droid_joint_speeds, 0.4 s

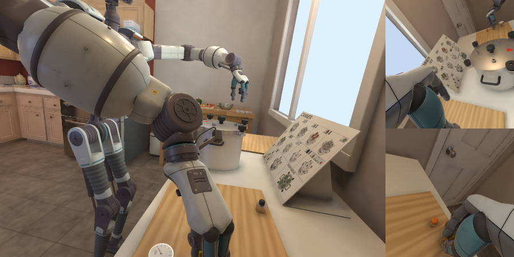R joints 102 73 -123 95 46 -59 99, 630 -633 920, -1 1 -100, 58 -82 -1, 7, tips 22 42 153, 33 68 154, 10 71 155. L joints 116 59 -113 101 108 -45 -18, 690 253 1149, -1 0 -100, -62 78 0, 37, tips 21 -19 154, 21 -97 155, 9 -55 93. Torso joints 560. Base. Camera 646 -895 1213, -18 96 -24, 98 20 8

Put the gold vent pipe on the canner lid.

[0.09, 0.11, 0.10, 0.33, -0.06, 0.00, -0.36, 1.00, 0.000, 0.000, 0.000, 0.000, 0.000, 0.000, 0.000, 0.000, 0.000, 0.00, 0.00, 0.00, 0.00, 0.00, 0.00, 0.00, 0.69, 0.000, 0.000, 0.000, 0.000, 0.000, 0.000, 0.000, 0.000, 0.000, 0.000, 0.000, 0.000, 0.000]
